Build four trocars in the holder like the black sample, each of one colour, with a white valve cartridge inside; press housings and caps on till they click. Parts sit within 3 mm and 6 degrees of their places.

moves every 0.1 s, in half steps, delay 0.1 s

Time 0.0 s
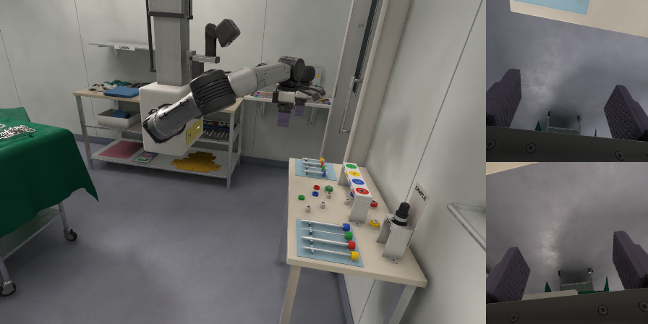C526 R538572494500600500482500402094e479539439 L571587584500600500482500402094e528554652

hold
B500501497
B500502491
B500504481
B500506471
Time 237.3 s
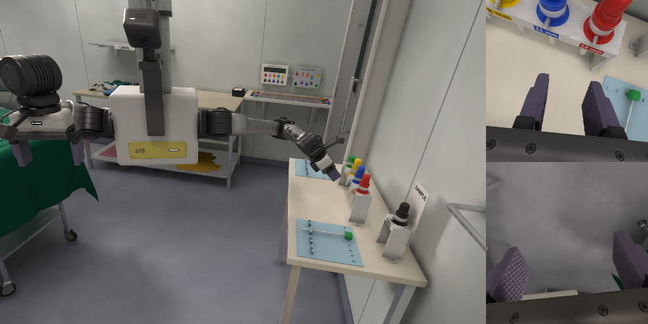C526 R397572390500600500402500482094e325539426 L597624494568573503502502400039e553604573

L511542433502508538500
L515544432502508536500e538486436
L515544432502506536500
L515542432502506536500
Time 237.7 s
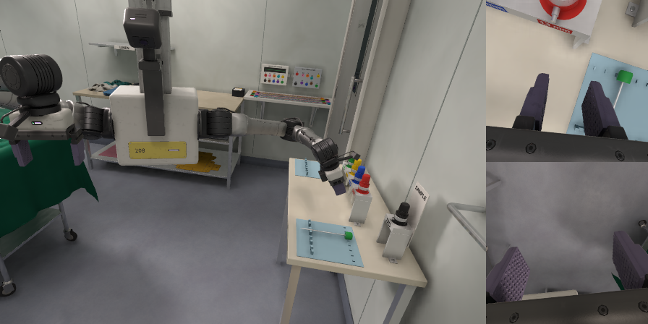C526 R397572390500600500402500482094e325539426 L599633480547588501496503400039e562601561

L515540432502508536500
L516540434502508536500
L516542434502508536500
L516540434502508536500
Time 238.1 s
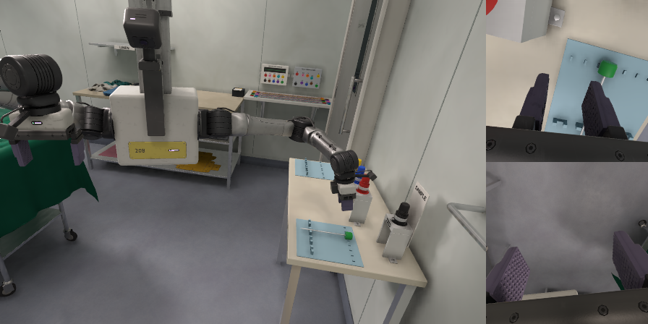C526 R397572390500600500402500482094e325539426 L603642466522598501490503400039e569595546

L514536438501508534500
L511530447501506530500
L510526457500504524500
L507520467500504518500
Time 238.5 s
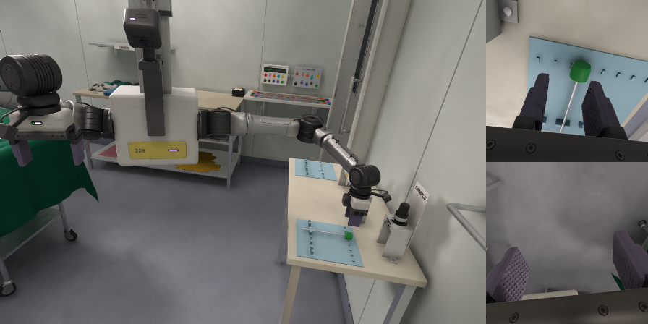C526 R397572390500600500402500482094e325539426 L605649454499600501485501401039e573587528

L504514478499502512500
L501506488
hold
hold
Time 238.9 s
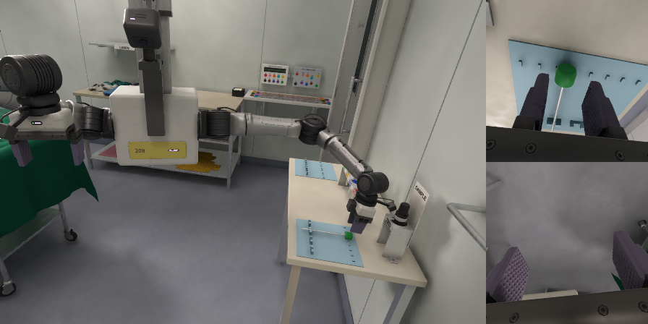C526 R397572390500600500402500482094e325539426 L606651450492600501484500401039e573585519

hold
L502500500
L502504500
L500516500502502502500
L500532502
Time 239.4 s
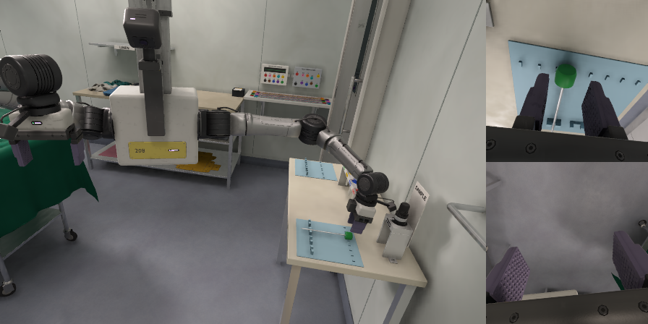C526 R397572390500600500402500482094e325539426 L606652450492600501484500401039e573585519

L500542500
L500544500
L498536500
L500528502
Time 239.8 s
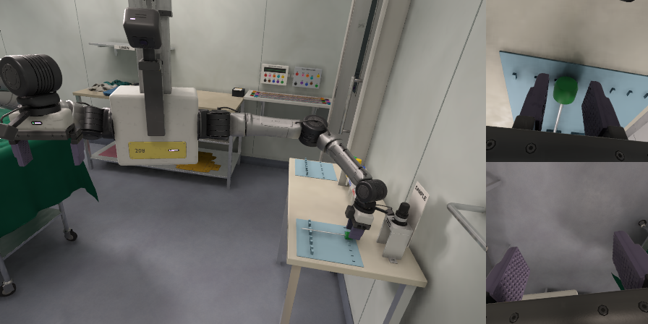C526 R397572390500600500402500482094e325539426 L606659450491600502483501401039e573586516

hold
L500506500
L500500498
hold
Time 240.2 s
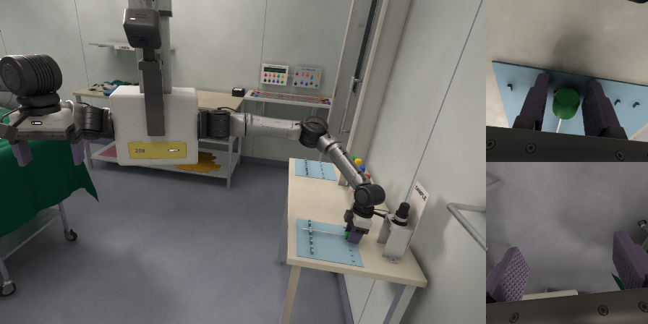C526 R397572390500600500402500482094e325539426 L606663450491600502483501401039e573587515

L500498500500500500460
hold
hold
hold
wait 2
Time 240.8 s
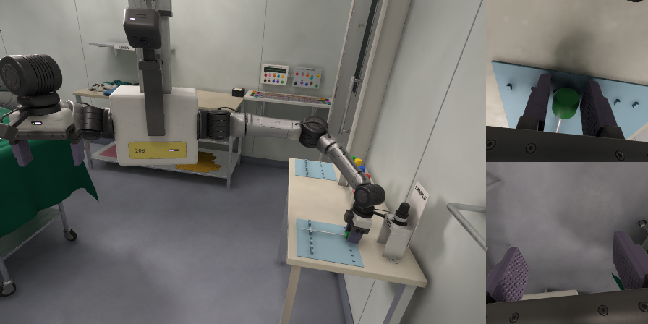C526 R397572390500600500402500482094e325539426 L606663450491600502483501401031e573587515

hold
hold
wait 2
L500478500
L500452502500500498500
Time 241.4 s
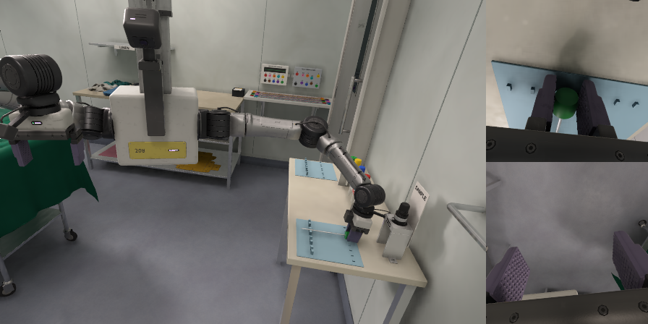C526 R397572390500600500402500482094e325539426 L606663450491600502483501401025e573587515

L500428516499500492500
L499416534498498484500
L499414554497494472500
L498420566497492466500
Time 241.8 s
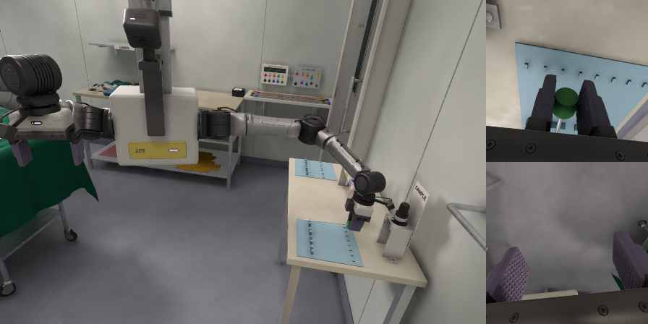C526 R397572390500600500402500482094e325539426 L606650453497600501484501401025e573586525

L497424573496490462500
L497422573496490462500
L499422574496492460500
L503422574498492460500
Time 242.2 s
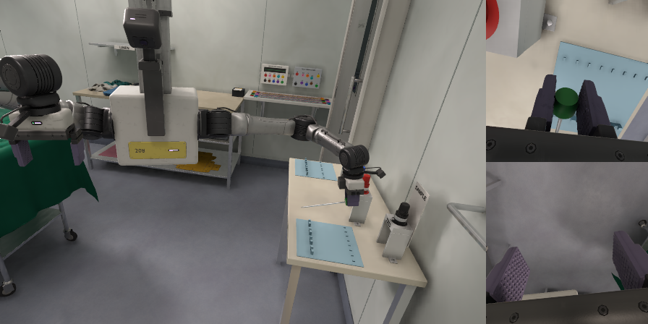C526 R397572390500600500402500482094e325539426 L606633467523597499490501400025e569593545

L507426576498492462500
L514428577498492462500
L522430578500492462500e469520557
L528430580502492462500e471520549
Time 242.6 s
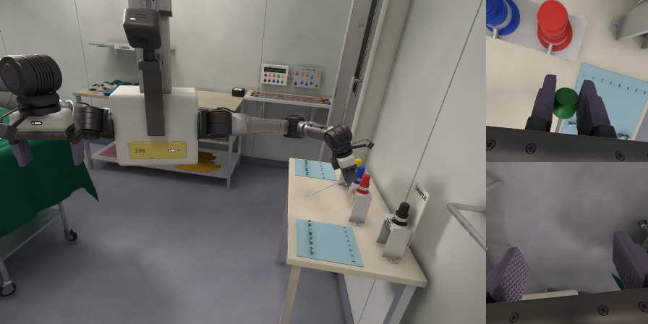C526 R397572390500600500402500482094e325539426 L607617482549587498496501400025e563597559

L534432579502492462500
L538436581502492460500
L542436582502492460500
L542436584504490461500
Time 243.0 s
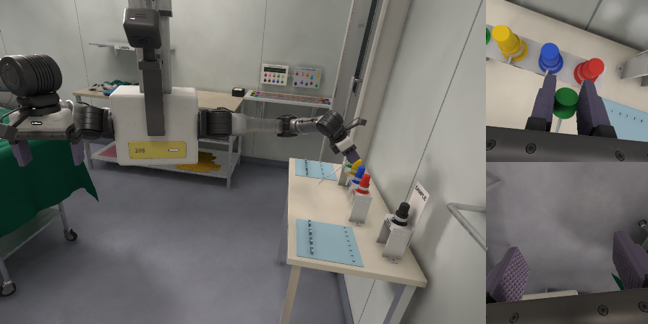C526 R397572390500600500402500482094e325539426 L614603499571571503502502400025e557600570

L542436582504492461500e468510539
L542436580504492459500
L542436582502492460500
L540436582502492460500
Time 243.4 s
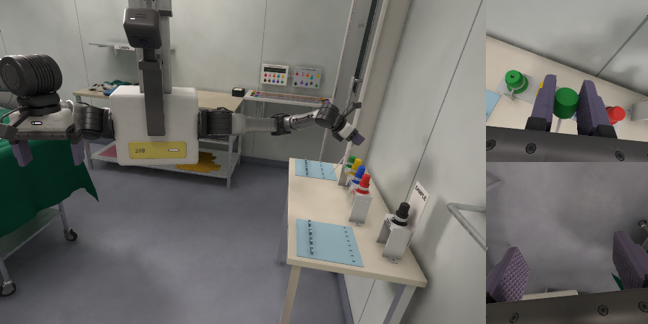C526 R397572390500600500402500482094e325539426 L621592514585552508508503400025e550602579

L540436582502492462500
L538438579502492464500
L533446567503492468500
L526460556501494472500e485516510
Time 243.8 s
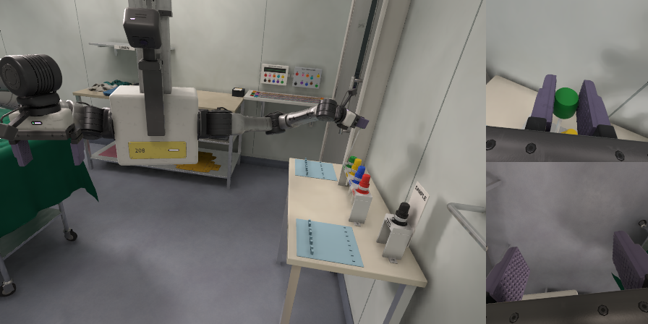C526 R397572390500600500402500482094e325539426 L631577533596523515515502401025e544603585

L517486534502496482500
L508508517501498490500
L503512506
hold
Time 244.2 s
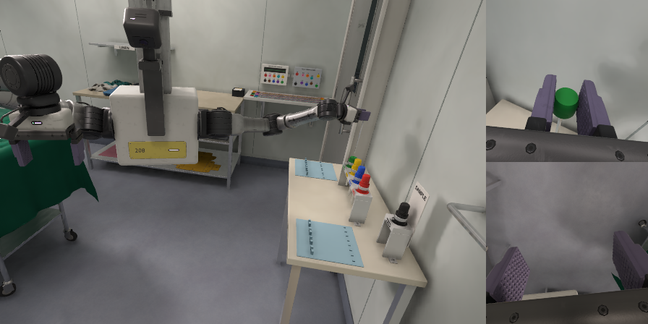C526 R397572390500600500402500482094e325539426 L634573541598509518518501402025e541606587

hold
hold
L500514500
L500526500
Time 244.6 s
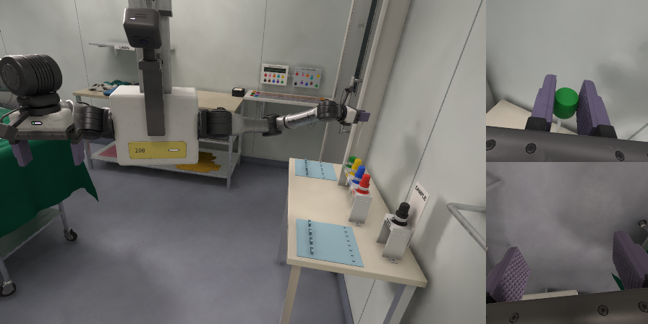C526 R397572390500600500402500482094e325539426 L635574541598509518518500402025e540606587

L500536500
L500540500
L500552500
L500566500
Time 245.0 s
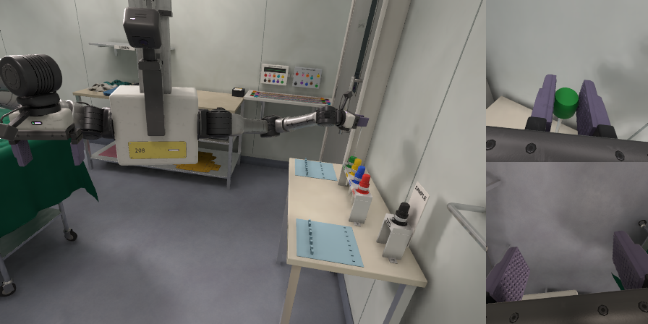C526 R397572390500600500402500482094e325539426 L635580541598509518518500402025e539609588

L500580500
L500588500
L500592500
L500590500
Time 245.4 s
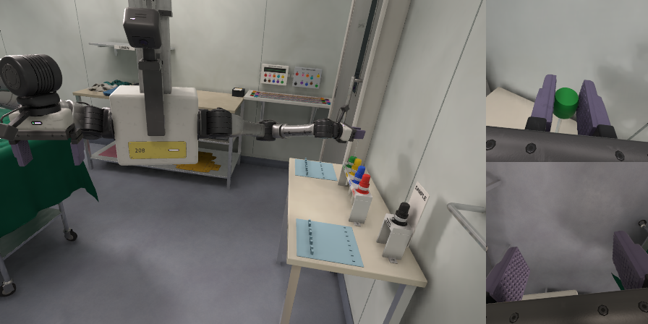C526 R397572390500600500402500482094e325539426 L635596541598509518518500402025e535615589

L500580500
L500568500e485536493
L500550500e487530493
L500534500
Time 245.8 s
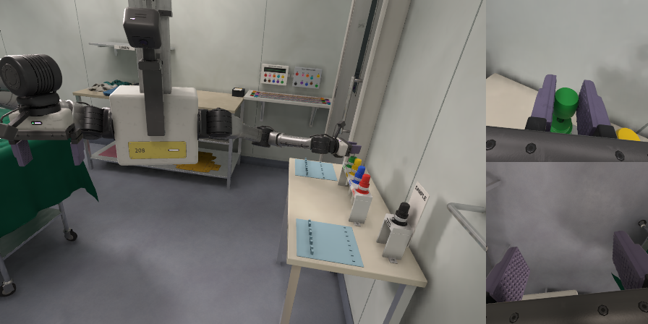C526 R397572390500600500402500482094e325539426 L635612541598509518518500402025e531623588

L500518500
hold
L500502500
hold
